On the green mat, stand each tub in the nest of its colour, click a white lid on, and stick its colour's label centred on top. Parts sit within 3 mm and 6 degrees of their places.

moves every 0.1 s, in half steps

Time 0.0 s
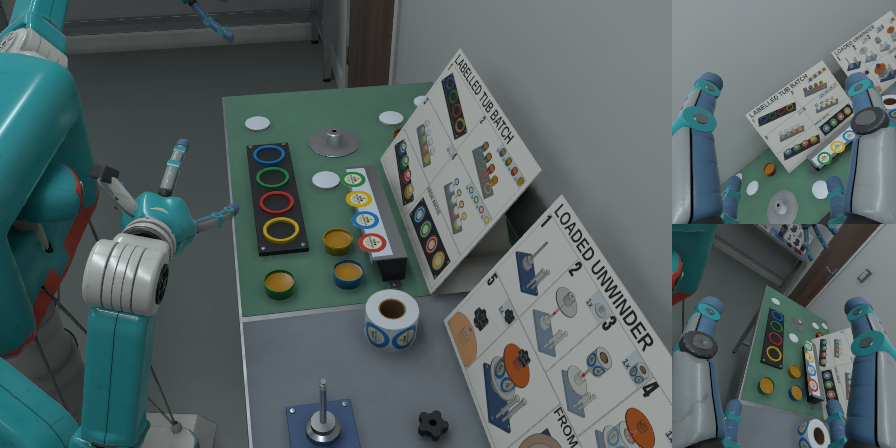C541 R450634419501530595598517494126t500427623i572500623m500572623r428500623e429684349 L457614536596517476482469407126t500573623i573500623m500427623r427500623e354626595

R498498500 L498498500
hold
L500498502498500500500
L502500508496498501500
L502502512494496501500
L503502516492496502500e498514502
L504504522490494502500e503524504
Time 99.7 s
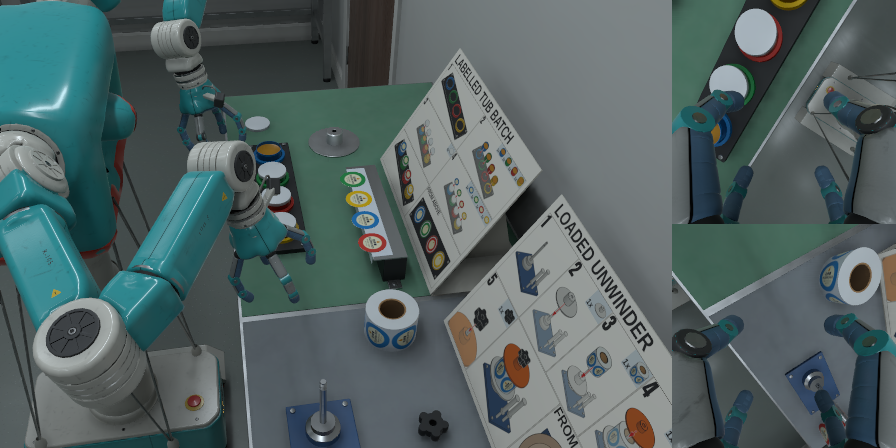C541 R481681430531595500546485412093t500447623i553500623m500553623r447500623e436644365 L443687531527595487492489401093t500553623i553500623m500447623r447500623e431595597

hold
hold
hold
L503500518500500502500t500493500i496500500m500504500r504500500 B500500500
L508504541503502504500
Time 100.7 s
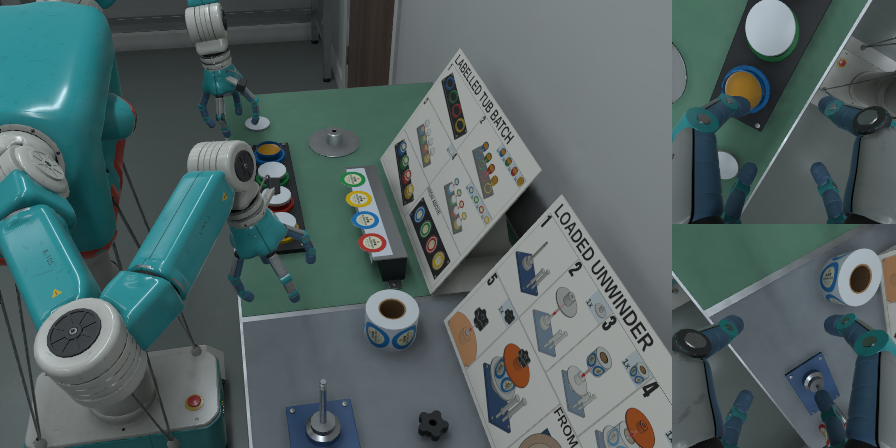C541 R481681430531595500546485413093t500447623i553500623m500553623r447500623e436644365 L448691558516598492487494401082t500549623i547500623m500453623r453500623e418599617

L521512600509508515500t500498500i498500500m500502500r502500500e457518549
L522512602509510515500t500489499i485500498m500516498r516500498e461518542
L521514598509510515500t500502500i506500501m500495501r495500501
L520520594509508513500i506500500
L519524586506506509500
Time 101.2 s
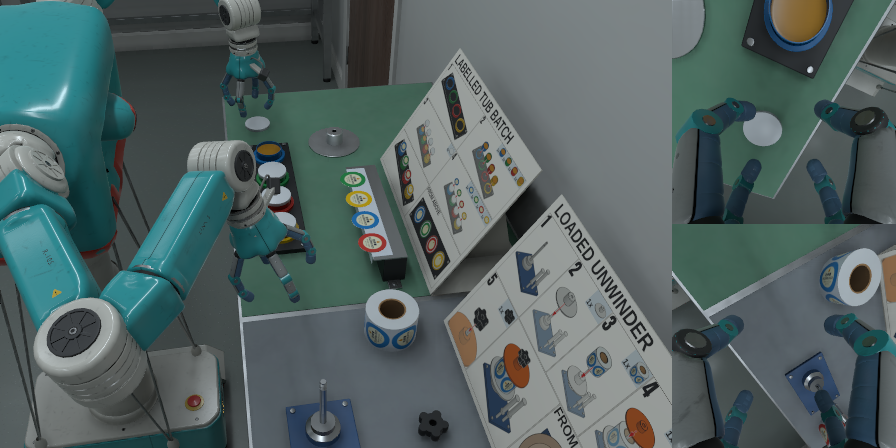C541 R481681430531595500546485413093t500447623i553500623m500553623r447500623e436644365 L453696586503600498480499402073t500544623i543500623m500458623r458500623e408604628

L514526562503504507500
L508526539
L503516516502502502500
hold
L498498500
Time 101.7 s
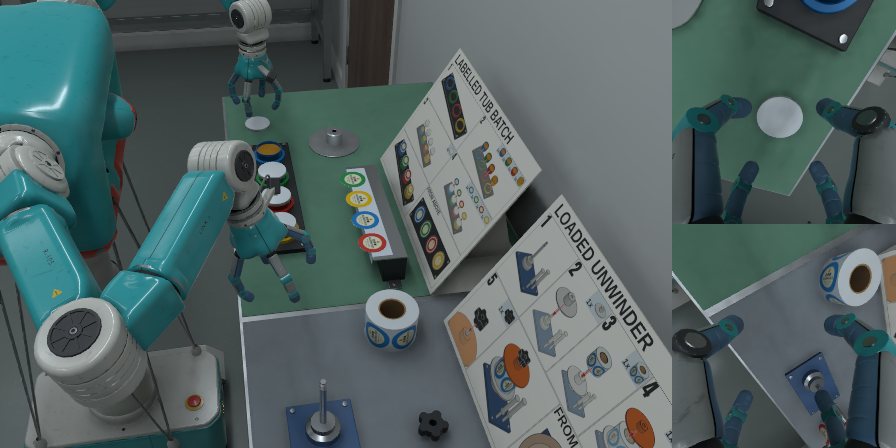C541 R481681430531595500546485413093t500447623i553500623m500553623r447500623e436644365 L455701593500600500478500402077t500545623i545500623m500455623r456500623e408608631

hold
L498500500t500496500i496500500m500504500r504500500
L498514502t500497500i495500500m500504499r504500499
L499532506t500497500i497500500m500503500r503500500
L500548510t500497500i496500500m500504500r504500500e520520496
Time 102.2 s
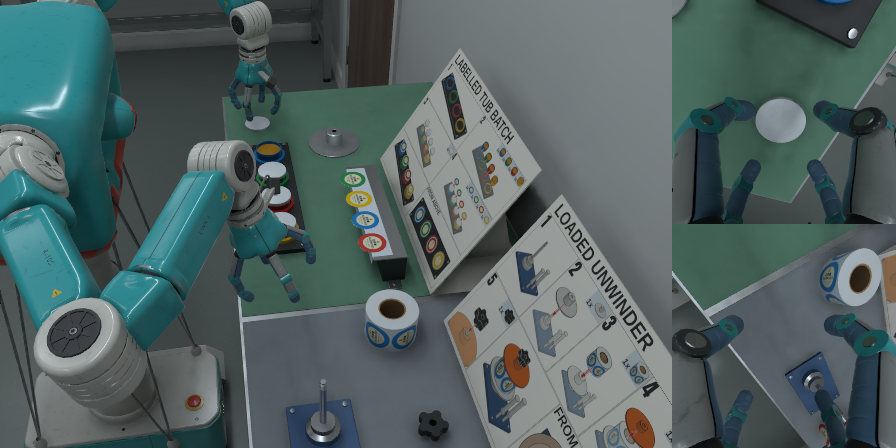C541 R481680430531595500546485413093t500447623i553500623m500553623r447500623e436644365 L455706594500600500478500402070t500542623i542500623m500459623r459500623e409610631

L500556510t500497500i496500500m500504500r504500500e523522493
L499546506t500499500i499500500m500501500r500500499
L498530502m500499500r499500500
L498514500r498500500
hold
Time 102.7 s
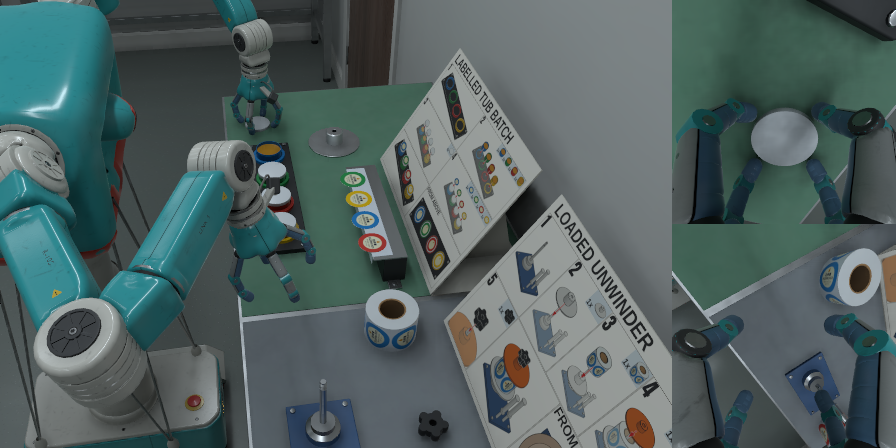C541 R481680430531595500546485413093t500447623i553500623m500553623r447500623e436644365 L455715596500600500478500402067t500541623i540500623m500461623r460500623e413615630

Lm500498500
Lt500496500i496500500m500504500r504500500
Lt500495500m500505500r505500500
Lt500495500
Lt500496500i495500500m500505500r504500500
Lt500499500i499500500m500501500r501500500
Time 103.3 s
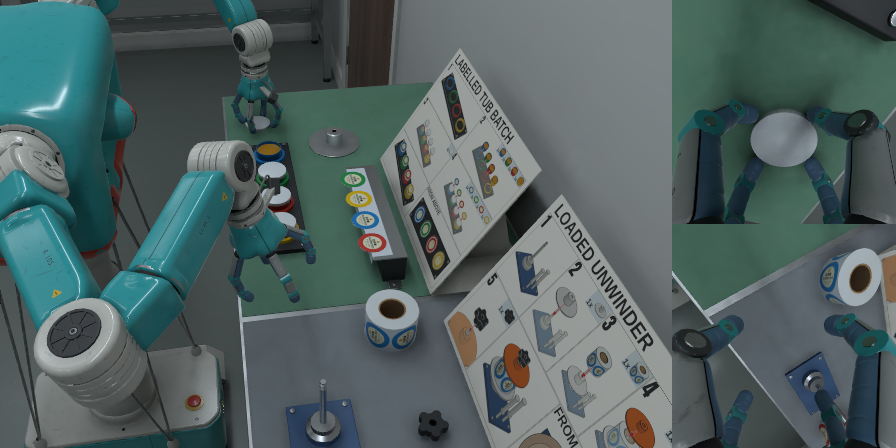C541 R481681430531595500546485413093t500447623i553500623m500553623r447500623e436644365 L455715596501600500478500402059t500536623i538500623m500463623r463500623e413615630

Lt500497500i496500500m500504500r504500500
Li496500500
Lt500497499r504500499
Lm500505499r504500499
Lr504500499
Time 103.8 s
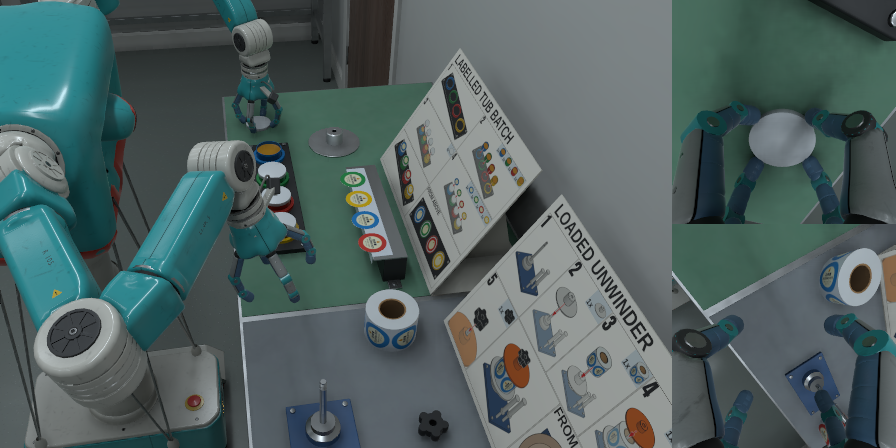C541 R481681430531595500546485413093t500447623i553500623m500553623r447500623e436644365 L455715596500600500478500402057t500534623i536500623m500463623r466500623e413615630

Lt500498500i496500500
L496498499i497500500
L496484499m500504500r502500500
L497464496
L502438489t500498500i498500500m500503500
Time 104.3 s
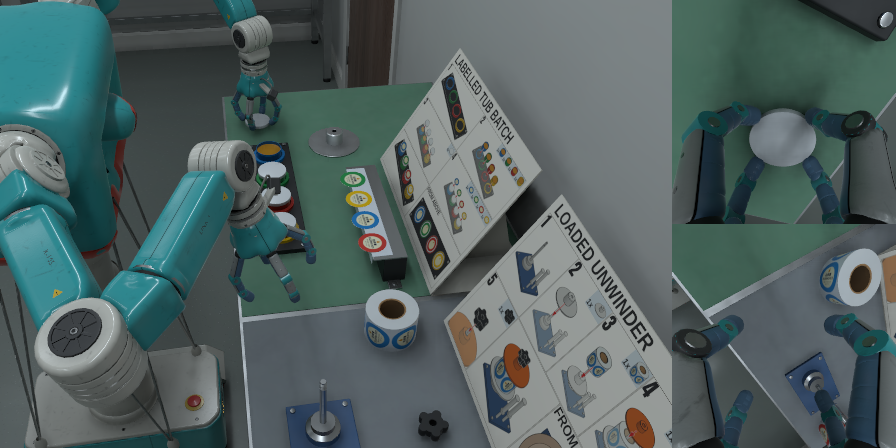C541 R481681430531595500546485413093t500447623i553500623m500553623r447500623e436644365 L455712595500600500478500402057t500534623i536500623m500464623r465500623e411613630

L504422477
L509424453i499500500
L513438432e526466466
L517460417e546472452
L519476409
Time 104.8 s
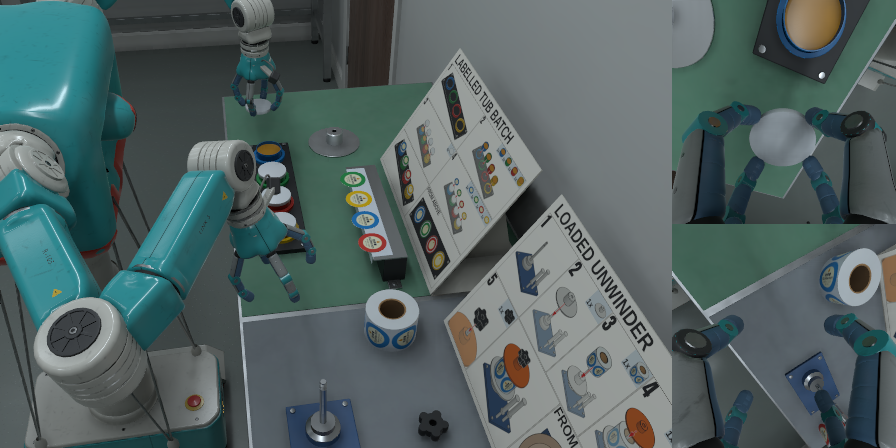C541 R481680430531595500546485413093t500447623i553500623m500553623r447500623e436644365 L458695581500600500478500402057t500534624i536500623m500464623r465500623e415604624

L519488411
L518492415
L514500434r502500500
L508504456
L502504477500500500500
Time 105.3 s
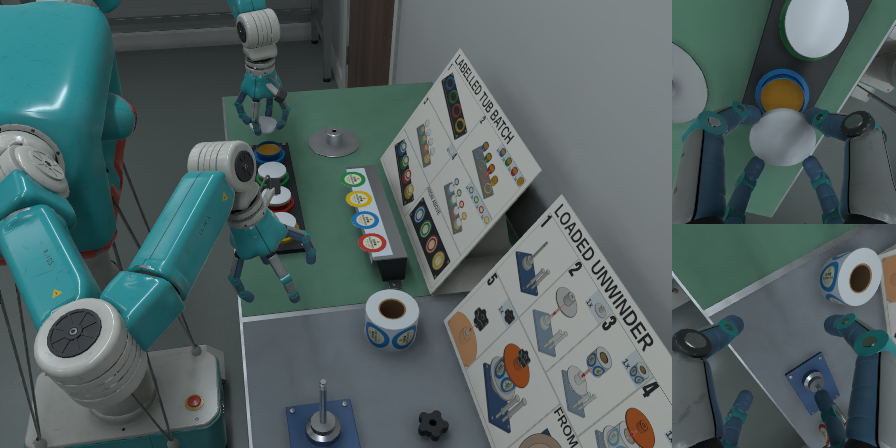C541 R481681430531595500546485413093t500447623i553500623m500553623r447500623e436644365 L463695561500600500478500402057t500534624i536500623m500464623r465500623e427604611

Lt500499499
hold
hold
L505514495
L510532490e521516482
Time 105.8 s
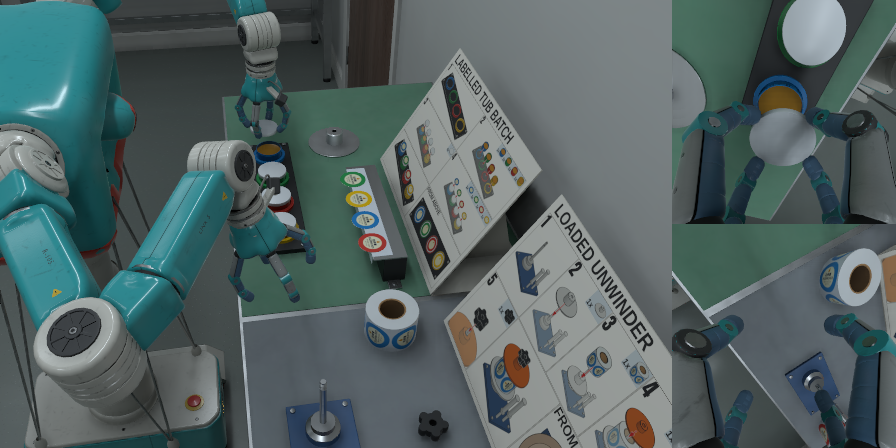C541 R481680430531595500546485413093t500447623i553500623m500553623r447500623e436644365 L464696560500600500479500402057t500534623i536500623m500464623r465500623e429605610

L510542490
L509540492
L503532495
L500520500m500502500r501500500
Lt500499500i499500500m500501500
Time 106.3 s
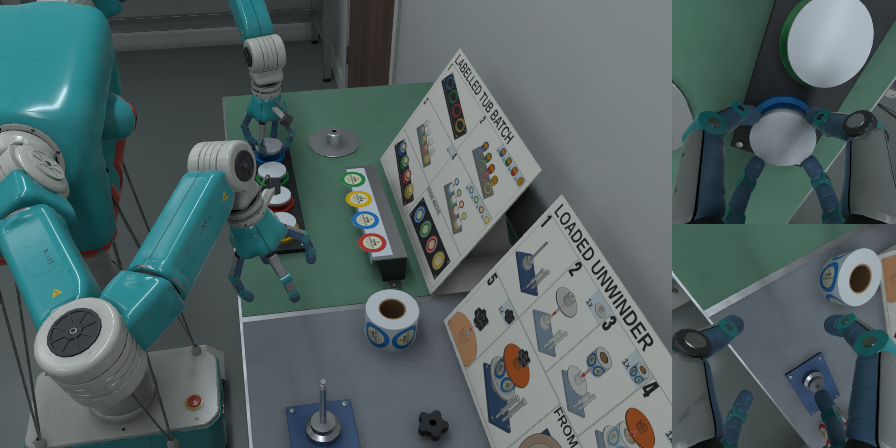C541 R481681430531595500546485413093t500447623i553500623m500553623r447500623e436644365 L466706558500600500478500402057t500534623i536500623m500464623r465500623e433610606

L498500500t500501500i501500500m500499500r499500500
Lt500503500i502500500m500498500r498500500
Lt500504500i504500500m500496500r496500500
Li503500500m500497500r496500500
Lt500502500i502500500m500499500r497500500
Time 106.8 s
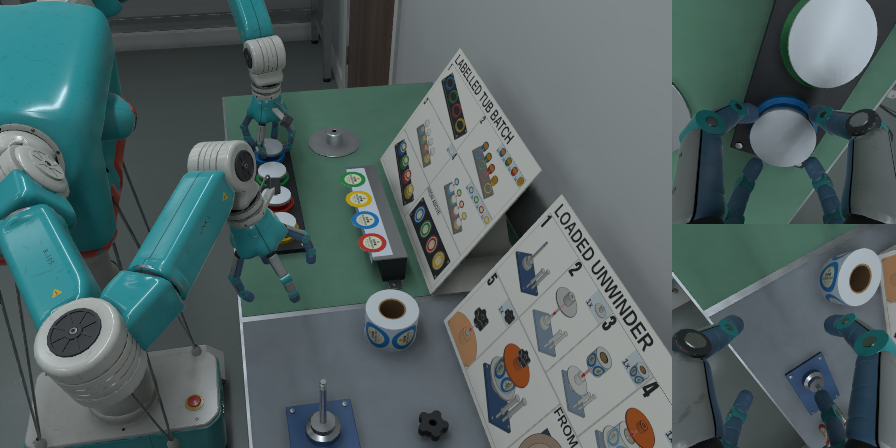C541 R481681430531595500546485413093t500447623i553500623m500553623r447500623e436644365 L466707558500600500478500402064t500538623i539500623m500461623r462500623e433611606

hold
Lt500501500
hold
hold
L498488500
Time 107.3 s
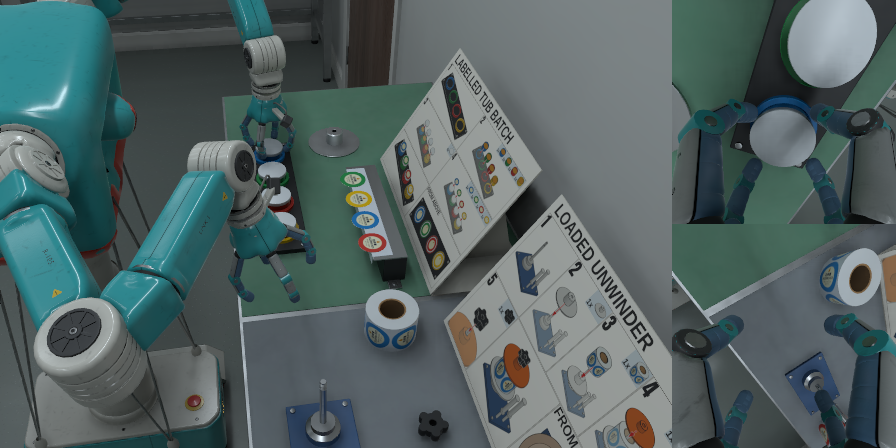C541 R481681430531595500546485413093t500447623i553500623m500553623r447500623e436644365 L466707558500600500478500402065t500539623i539500623m500461623r461500623e433611606

L498480500t500496500i496500500m500504500r504500500
L500484498t500488500i488500500m500512500r512500500
Li488500500m500512500r512500500
Lt500494500i494500500m500506500r506500500
Lt500490497i484500495m500516495r516500495
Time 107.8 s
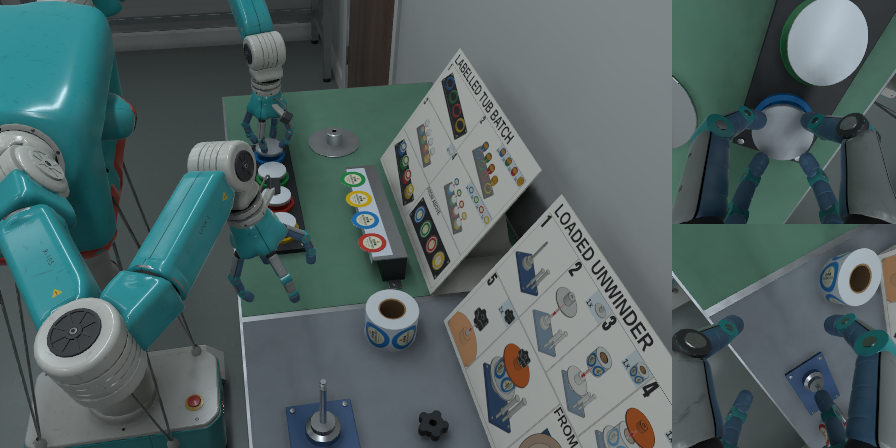C541 R481681430531595500546485413093t500447623i553500623m500553623r447500623e436644365 L466704558500600500478500402044t500528623i529500623m500471623r471500623e433609607

Lt500497500i496500500m500504500r504500500
Lt500489496i484500494m500516494r516500494
L498498500t500479489i472500483m500529483r529500483
Lt500502502i504500502m500496502r497500502
L498504500
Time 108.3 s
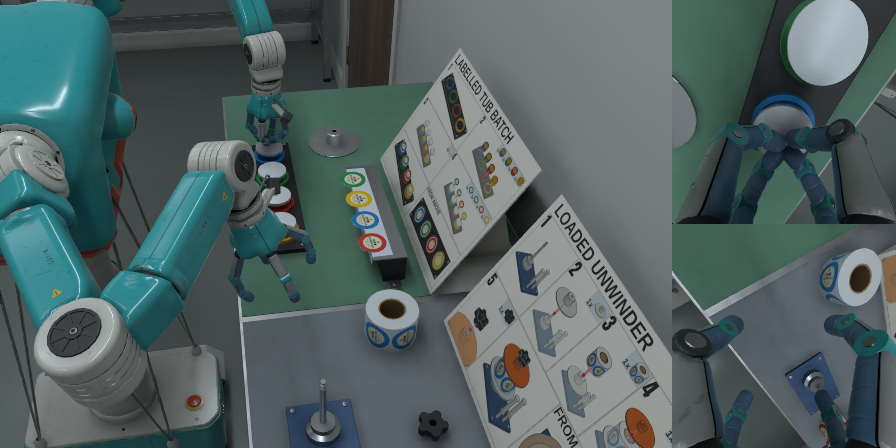C541 R481681430531595500546485413093t500447623i553500623m500553623r447500623e436644365 L466704558500600500478500402005t500511617i507500615m500492615r493500615e433609607

L498510500t500514507m500483508r482500508
L498514500i509500503
L498518500
L498520500
L498522500i503500501m500497501
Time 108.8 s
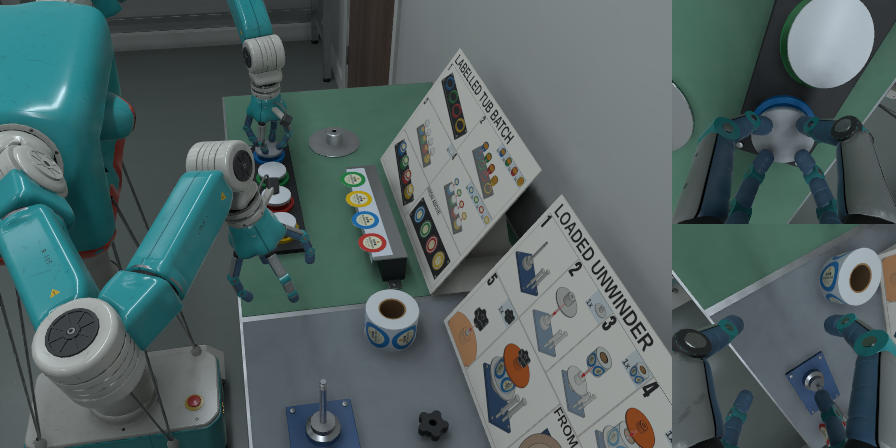C541 R480680430531595500546485412093t500447623i553500623m500553623r447500623e436644365 L466706558501600500478500402033t500523623i523500622m500477622r477500622e433611607

L498526500t500502501r498500501
L498530500i504500501m500496501
Lt500503501i504500502m500496502r497500502
hold
Lt500502501i503500501m500497501r498500501
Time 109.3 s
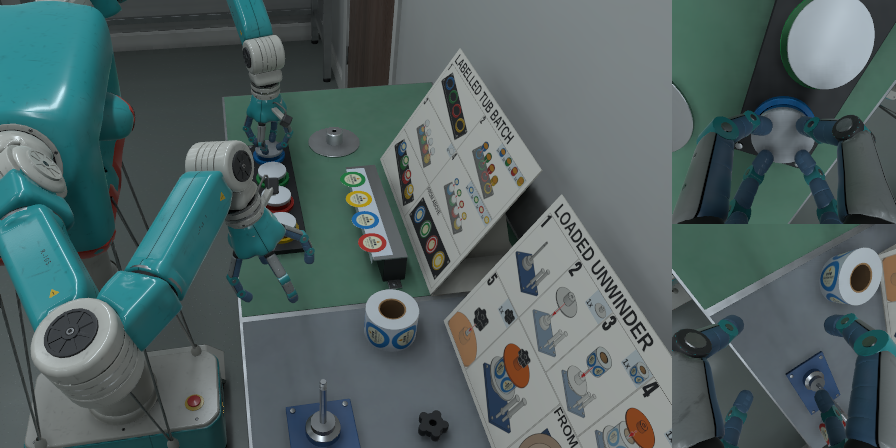C541 R480680430531595500546485412093t500447623i553500623m500553623r447500623e436644365 L466706558501600500478500402033t500523622i523500622m500477622r477500622e433611607

Lt500496500i495500499m500505499r506500499
Lt500491497i487500495m500512495r513500495
L498526502t500486494i480500491m500520491r521500491
L499512506t500488495m500518492r517500492
L498490511502500500500t500494499i492500497m500509497r508500497
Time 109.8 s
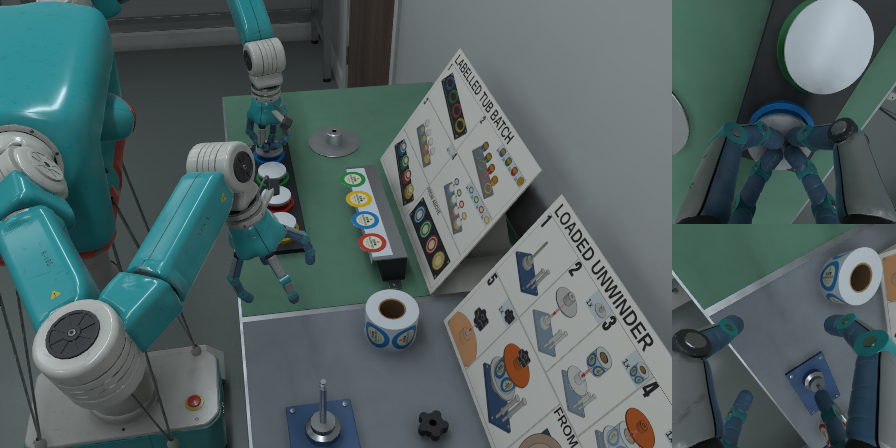C541 R481681430531595500546485412093t500447623i553500623m500553623r447500623e436644365 L466708558500600499478499402006t500511616i507500615m500492615r493500615e434612607

L495460505500500492500t500509505i508500504m500492504r492500504e483466505
L490438500501500482500t500528508i530500509m500471509r470500509
L482438501499500474500t500540505i544500507m500458507r457500507
L478448504498500470500t500533502i539500504m500462504r461500504
L474456503496500470500
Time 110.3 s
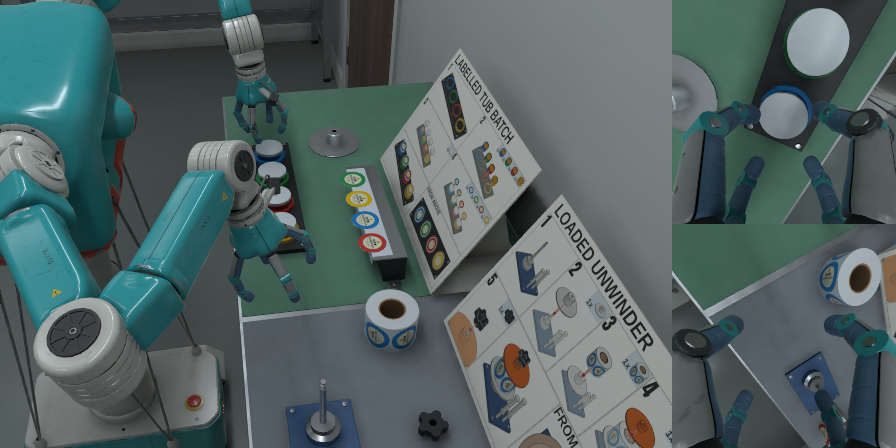C541 R481680430531595500546485413093t500447623i553500623m500553623r447500623e436644365 L463695559518598499478503402075t500546624i542500624m500458624r458500624e425600611

L472460501497500474500m500489499
L474466503498500480500
L480474502499500486500
L488486500498500492500
hold
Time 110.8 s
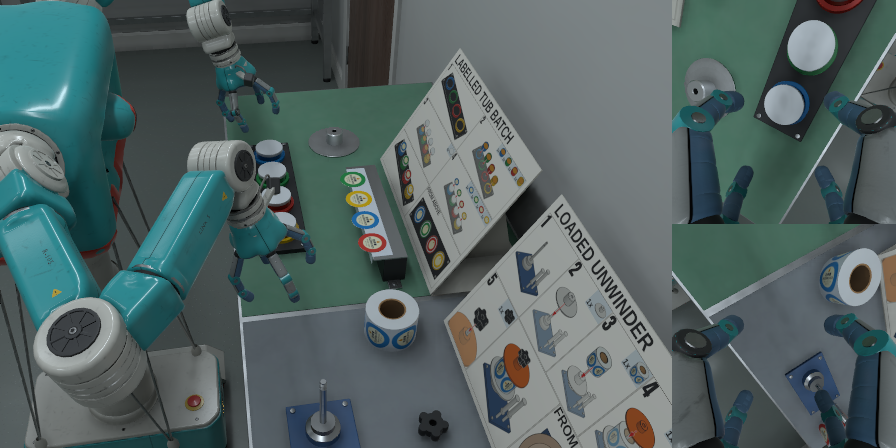C541 R481680430531595500546485412093t500447623i553500623m500553623r447500623e436644365 L458687559534594497479504402093t500553623i553500623m500447623r447500623e418596616

hold
hold
Lt500501500i503500500m500499500r498500500
Lt500506501i510500500m500494501r486500499
Lt500513501i528500495m500487501r474500496
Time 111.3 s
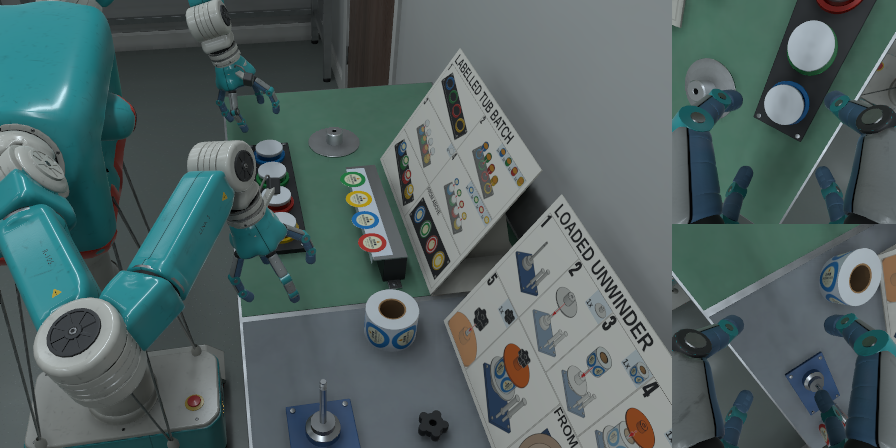C541 R481680430531595500546485412093t500447623i553500623m500553623r447500623e436644365 L458687559534594496479504402096t500555623i556500623m500446624r444500623e417596616

Lt500514501i538500487m500483500r465500489
Lt500513499i528500489m500486499r469500486
Lt500508499i517500491
Li507500495r491500493
Li505500496
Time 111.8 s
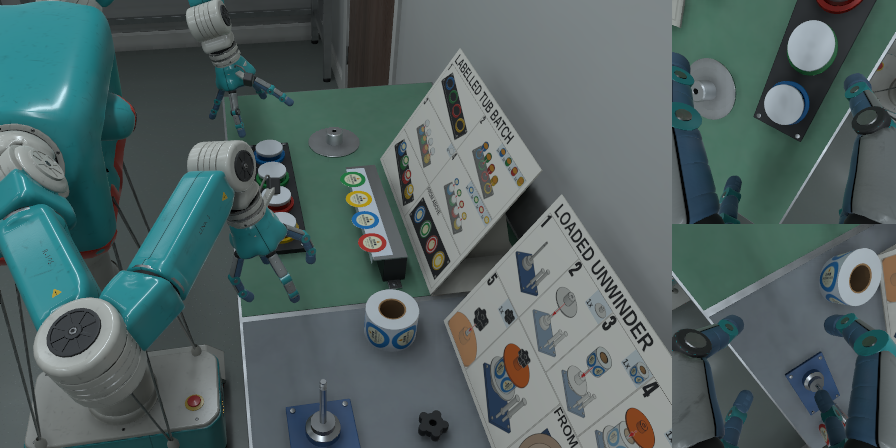C541 R481680430531595500546485412093t500447623i553500623m500553623r447500623e436644365 L458687559534594496479504402126t500572623i593500611m500427623r405500609e418596616

Li503500497
L507498495496498501500t500491500m500509500e503498493
L526502485488494500500t500488500m500512500
L544506473476488501500t500489500m500511500
L556510465462484501500t500491499m500510499
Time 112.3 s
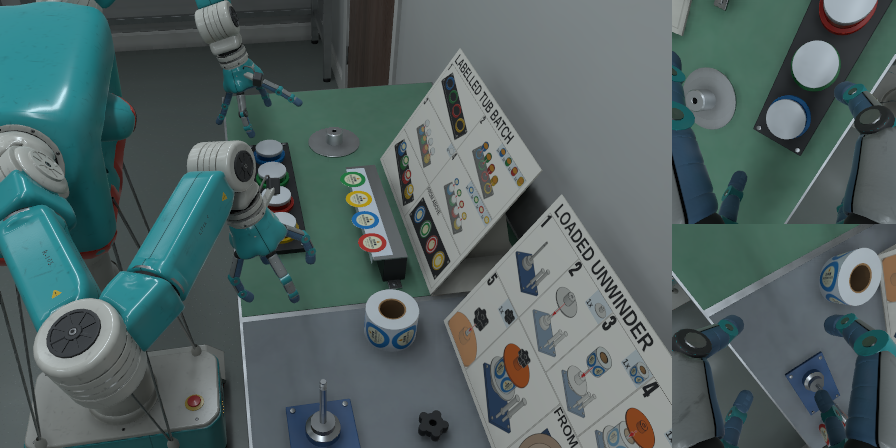C541 R481680430531595500546485412093t500447623i553500623m500553623r447500623e436644365 L463688556534593489483495402110t500562624i596500608m500438624r407500611e419598615

L562512462454480503500t500494500m500511500
L560510464450478504500t500495500m500511500
L558510464449478502500t500495500m500512500e513548516
L557510467449478502500t500494500m500512500e514550511
L554510465449480502500t500493500m500512500e516560511
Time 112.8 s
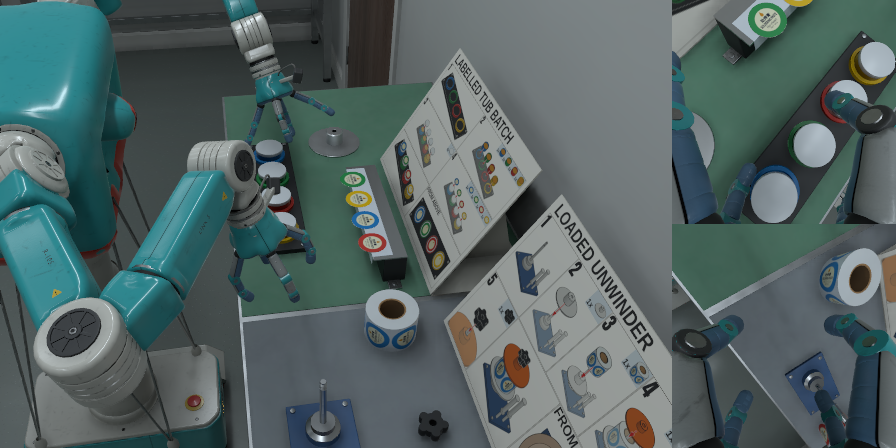C541 R481680430531595500546485412093t500447623i553500623m500553623r447500623e436644365 L480692545537581455503451413086t500553623i596500608m500454623r407500611e424611619

L556512465449478502500t500492500m500512500e520566506
L558514464449478502500t500492500m500512500e524570497
L562518462451478501500t500492500m500512500e527570491
Re500504500 L556518465457482500500t500491500m500513500e524572485
Re498502500 L544522473467486500500t500488500m500513500e520564486
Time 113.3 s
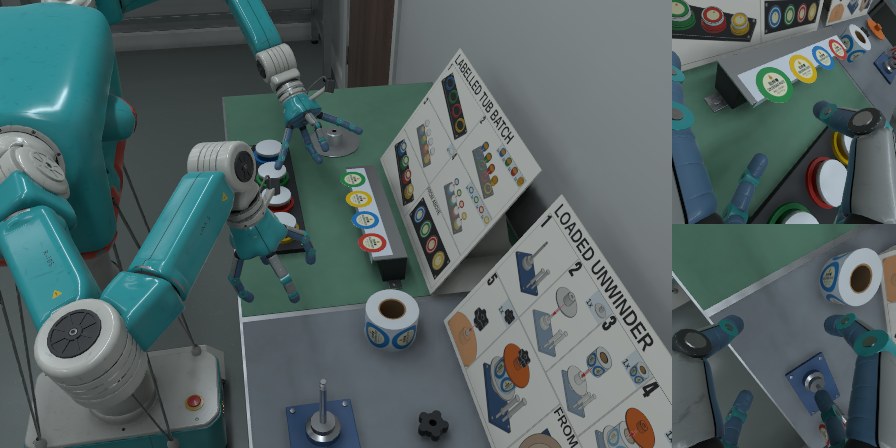C541 R481681430531595500546485413093t500447623i553500623m500553623r447500623e436644365 L496696535547556432518418445057t500541623i596500608m500471624r407500611e430630618

L528514485482492499500t500488500m500513500e512540488
L511506494t500487500m500509500
L502500500498498500500t500487500m500506500
Lt500487499m500504499
Lt500495498m500508497
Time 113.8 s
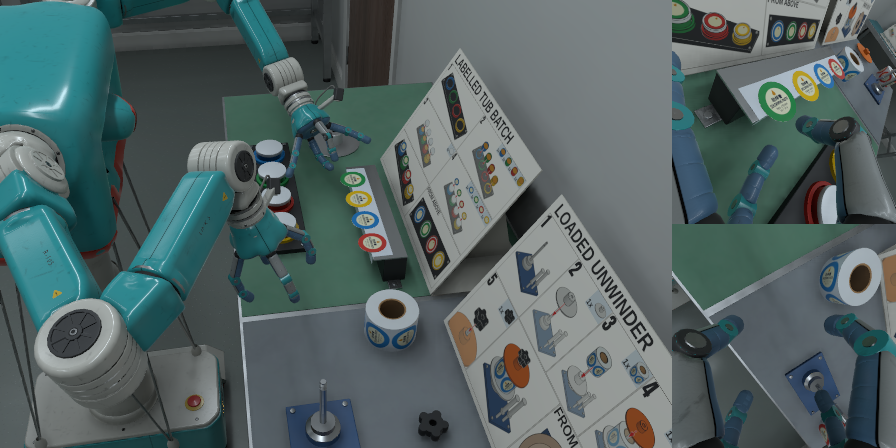C541 R481681430531595500546485412093t500447623i553500623m500553623r447500623e436644365 L500698533550550429520414454025t500521623i596500608m500483624r407500611e432635616

Lt500485492i498500502m500525486r499500499
L500498498t500496500i501500500m500501500r497500497
L507504493t500491497i499500501m500510494r498500498
L514510487t500507504i501500499m500488506r496500497e521492472
L519512484t500503502m500491504r498500498e523484463
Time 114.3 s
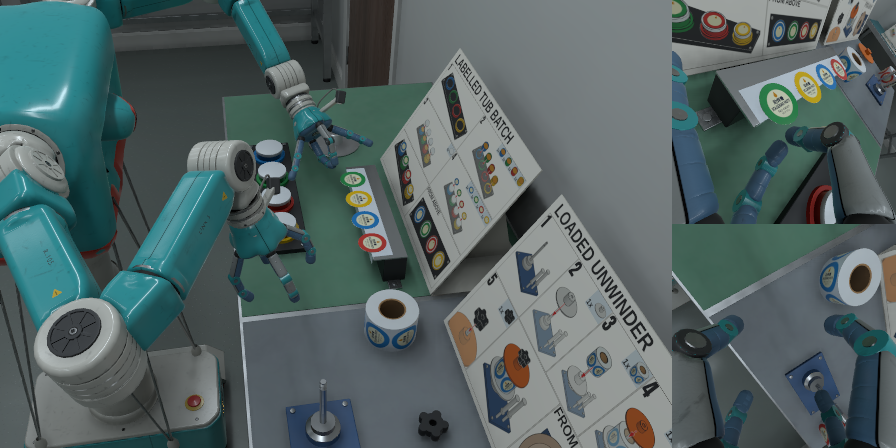C541 R481680430531595500546485412093t500447623i553500623m500553623r447500623e436644365 L502700531550550429521414454003t500511620i595500609m500495618r407500612e434635614

L519510482t500503503r497500497e522492465
L516508487r498500498e515498475
L514502489e514498477
Le509494484
L502498498
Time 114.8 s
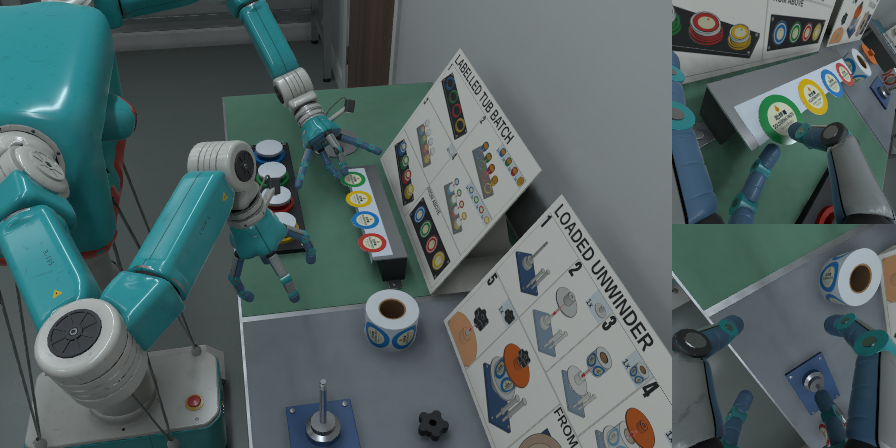C541 R481681430531595500546485412093t500447623i553500623m500553623r447500623e436644365 L506702528550550429520414453015t500515623i596500608m500486623r404500609e438632606

hold
Lt500497500m500502500
Lt500495500m500504500
Lt500495500
Lt500495500m500504500
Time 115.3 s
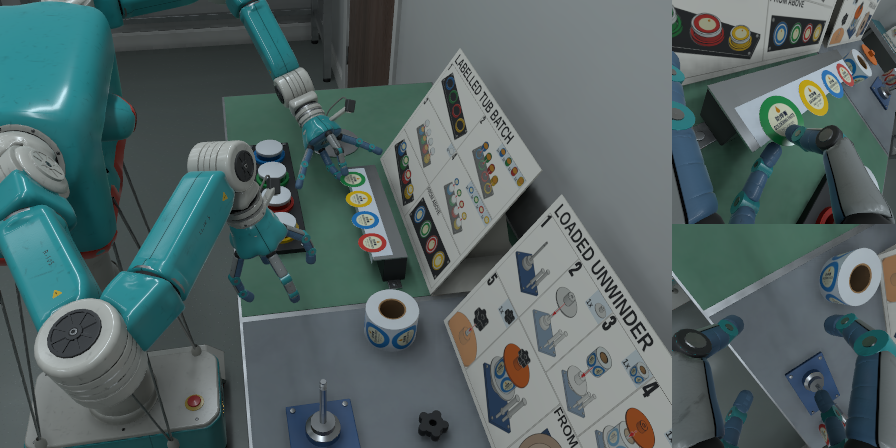C541 R481681430531595500546485412093t500447623i553500623m500553623r447500623e436644365 L506702528550550429520414453009t500510623i596500608m500488623r404500609e438632606

Lt500495500m500505500
Lt500495500
Lt500495500m500505500
Lt500498500m500505500
Lt500496497i500500501m500507496
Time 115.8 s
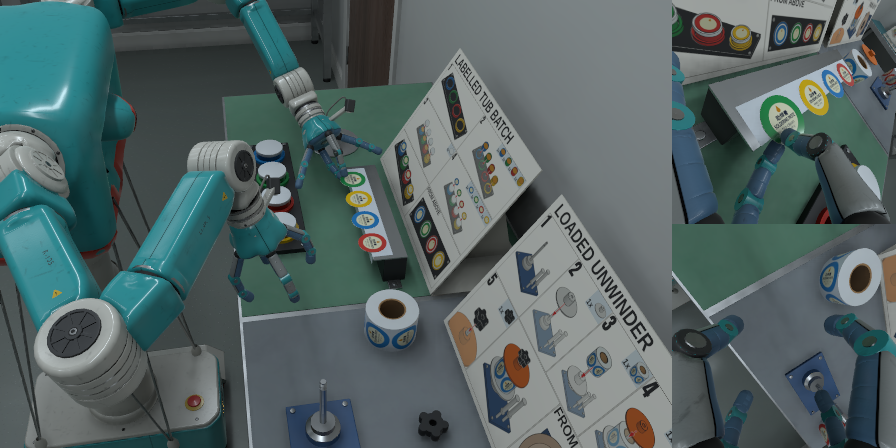C541 R481680430531595500546485412093t500447623i553500623m500553623r447500623e436644365 L506702528550550429520414453000t500505624i596500608m500492624r404500609e438632606

Lt500481486i497500503m500527479r503500503
Lt500470473i495500504m500538459r505500504
Lt500467466i493500506m500540450
Lt500468468i493500505m500539452r505500504
L496498503i495500503r505500504
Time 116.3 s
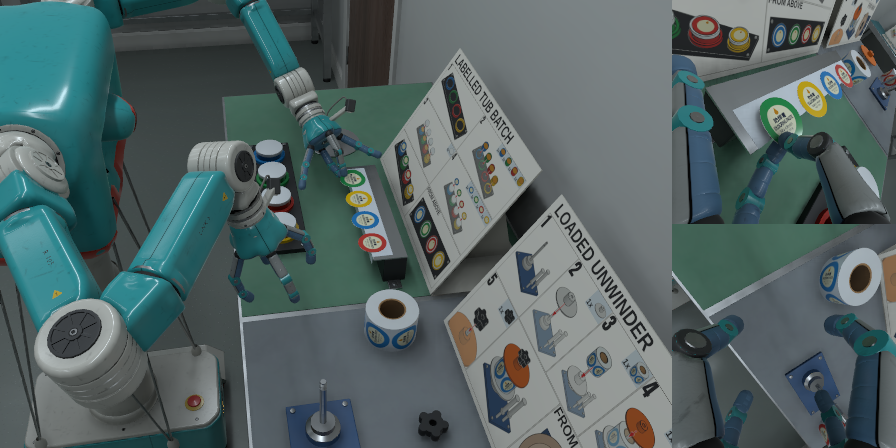C541 R481681430531595500546485412093t500447623i553500623m500553623r447500623e436644365 L506702527550550429520414454000t500502621i589500615m500495622r409500613e438632606

L496496503t500470470i497500502r505500504
L496492503r506500504
L496490503i501500499r506500504
L498494502
L498500500r505500503
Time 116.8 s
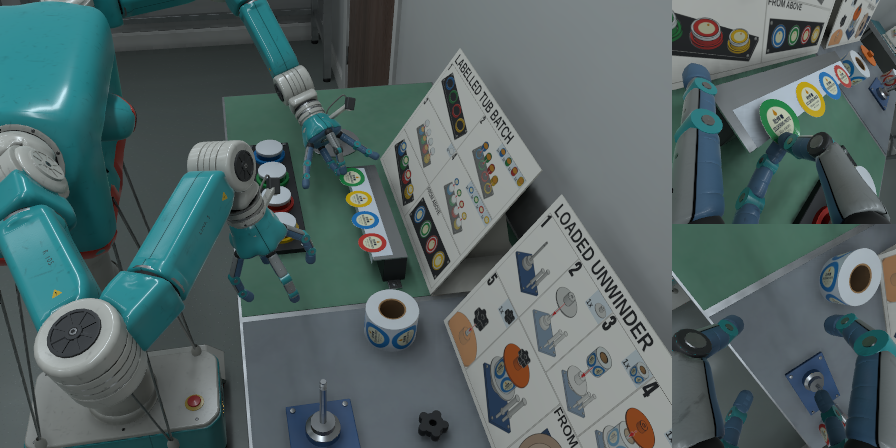C541 R481680430531595500546485412093t500447623i553500623m500553623r447500623e436644365 L506701528550550429520414453000t500502621i582500620m500495622r416500618e438631606

L500498498
L498492500
L498486500
L498484500
L500488500
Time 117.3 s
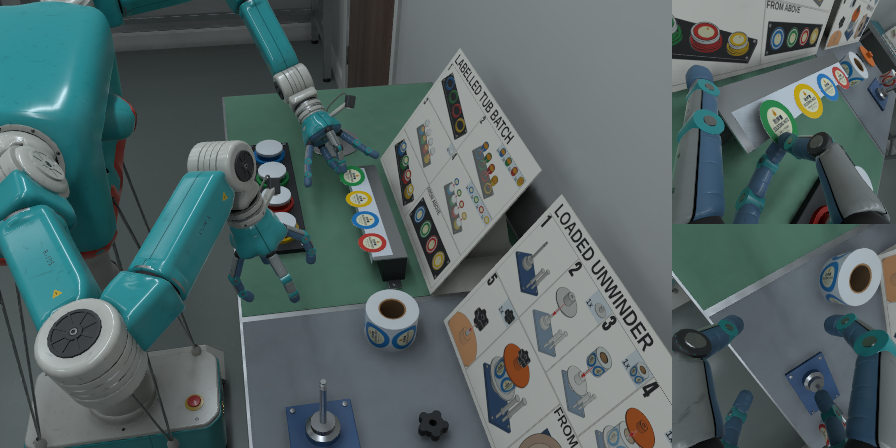C541 R481681430531595500546485412093t500447623i553500623m500553623r447500623e436644365 L506699528550550429520414453000t500502621i581500620m500495622r420500620e438630606

hold
hold
hold
L482490503502500502500
L463486509503502506500
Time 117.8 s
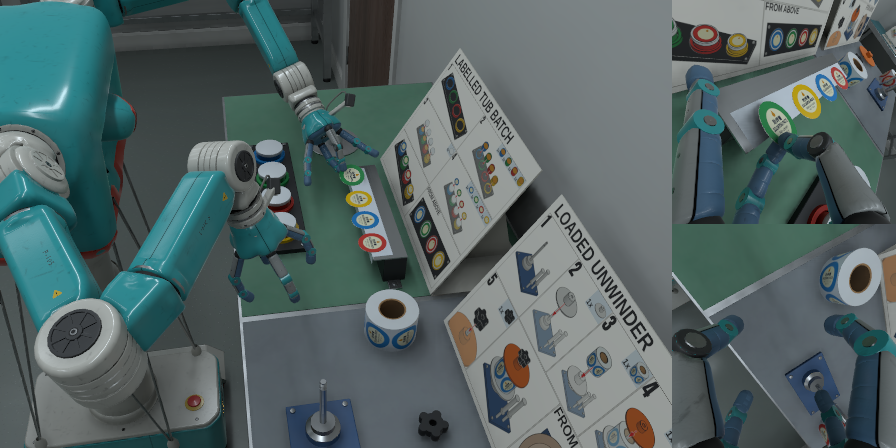C541 R481681430531595500546485412093t500447623i553500623m500553623r447500623e436644365 L505698528550551430521414453000t500502621i581500620m500495622r420500620e437630608

Re498500500 L436488518504502511500e460530565
L417488522509502517500e448542577
L404492531512502520500e449506563
L401490525512502522500e461470540
L401494523510502522500e463464532
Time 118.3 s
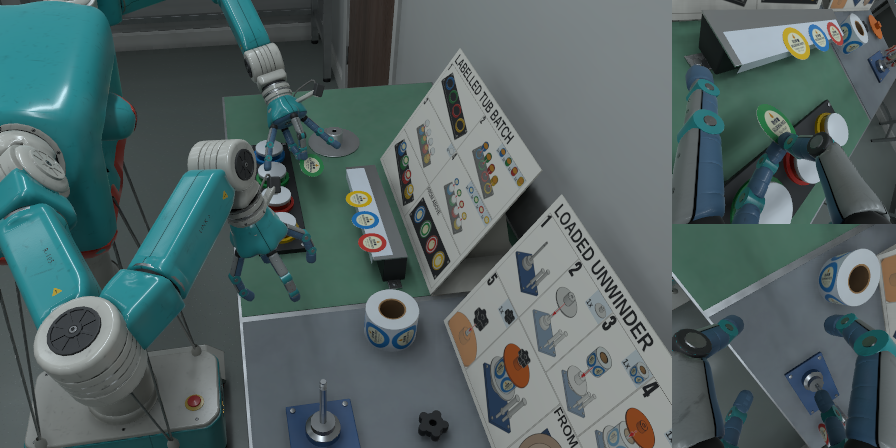C541 R481680430531595500546485412093t500447623i553500623m500553623r447500623e436643365 L483696534540564434533423446000t500502621i581500620m500495622r420500620e425631623

L407500526510502522500
L429502522507502517500
L449500512504502509500
L473500505
L490500502502500502500
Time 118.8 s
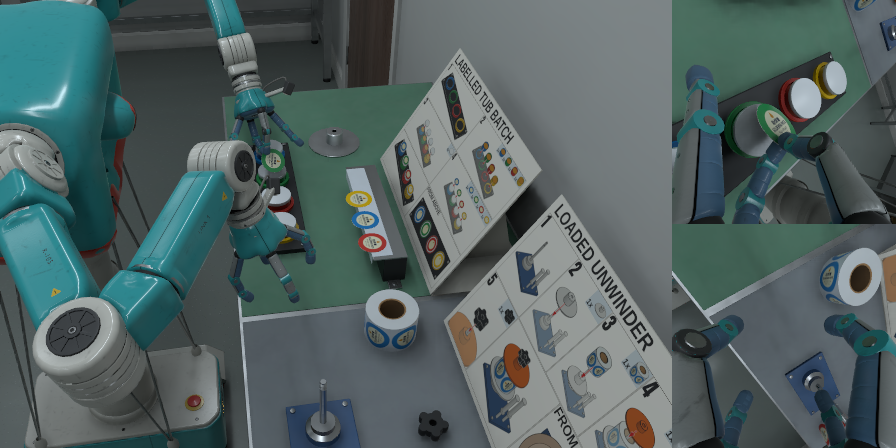C541 R481680430531595500546485412093t500447623i553500623m500553623r447500623e436644365 L466697539531571437542431441000t500502621i581500620m500495622r420500620e418627629

hold
hold
hold
L500496500
L500502500497500494500
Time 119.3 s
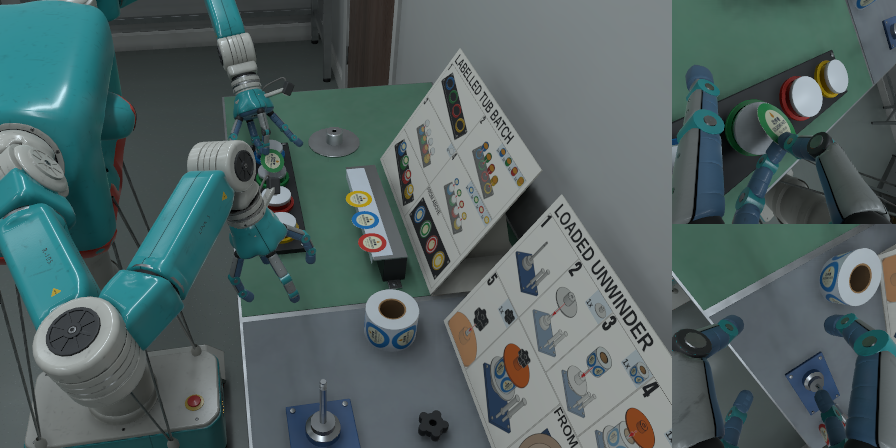C541 R481680430531595500546485412093t500447623i553500623m500553623r447500623e436644365 L466698539530572438542431441000t500502621i581500620m500495622r420500620e419627629

L496514503491498485500
L495518505491498483500
L496514503
L498512500499498496500
L497514505
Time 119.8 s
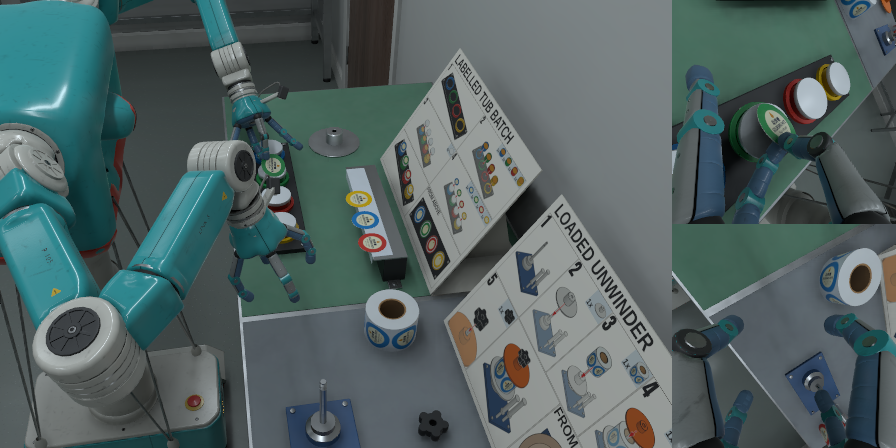C541 R481681430531595500546485412093t500447623i553500623m500553623r447500623e436644365 L465702540537566435536425445000t500502621i581500620m500495622r420500620e415637633

L493514507502496500500
L495512505506494501500
L496508499513494504500t500471471m500539451r501500500
L497504496520492508500e527488481
L501500496527492513500t500483487i502500499m500526479
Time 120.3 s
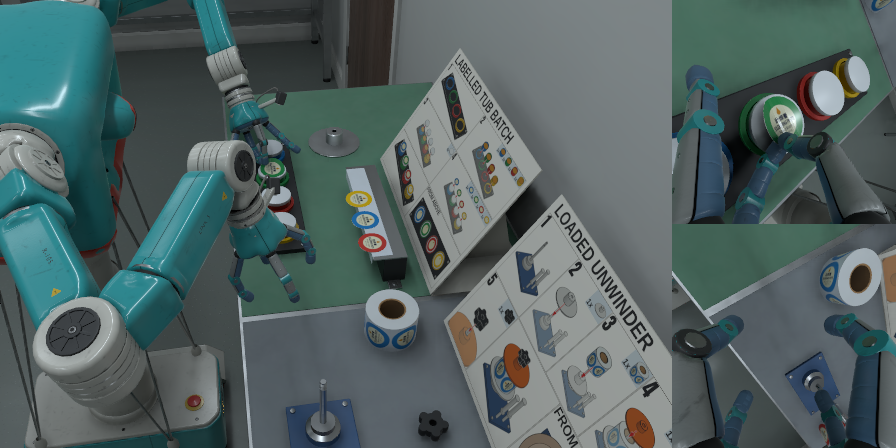C541 R481681430531595500546485413093t500447623i553500623m500553623r447500623e436644365 L465706541538573443541432440000t500502621i581500620m500495621r421500620e416639631

L501496494530496517500t500499500i501500500m500501500r499500500
L501494494532500520500t500501500m500499500
L501496494533500522500t500502500m500498500
L502496491531502523500t500501499
L500496492530502521500t500501499r499500499
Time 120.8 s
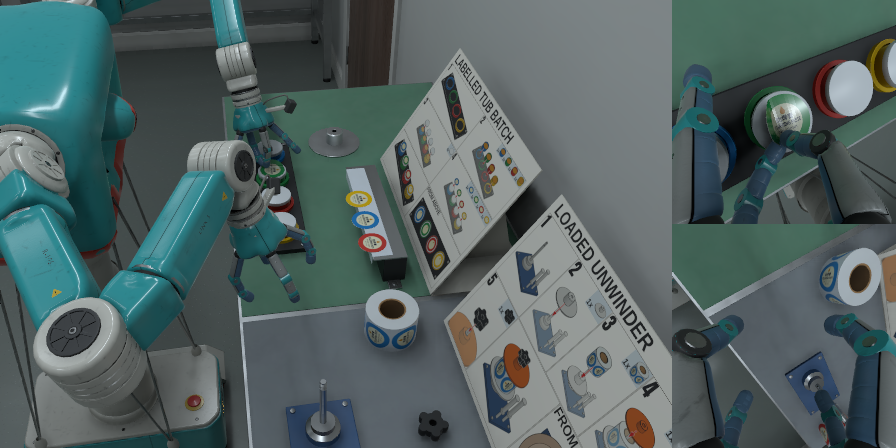C541 R481680430531595500546485412093t500447623i553500623m500553623r447500623e436644365 L465706540523592468553460425000t500505622i581500620m500493622r420500620e429629619

L501496494530502521500t500501500i502500499m500499500r497500498
L501496494531502523500
L501498494531502523500i502500499m500499500
L501498494532502520500
L501498494530502519500
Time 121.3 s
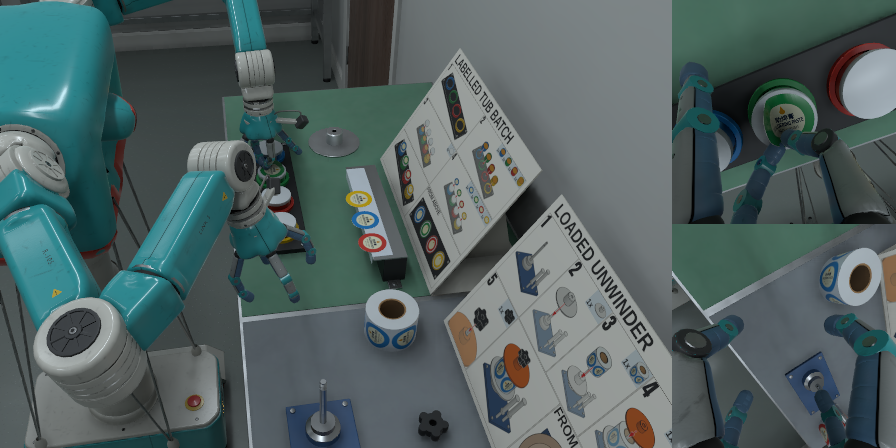C541 R481681430531595500546485412093t500447623i553500623m500553623r447500623e436644365 L465706539503600496556495417000t500506622i583500619m500492622r417500618e439624602

L501498496524502518500
L498500498516502511500t500503500m500496500
L496502503
L495502505t500508501i505500497m500492500r495500497
L495500505500500500500t500510502i508500494m500492501r491500494
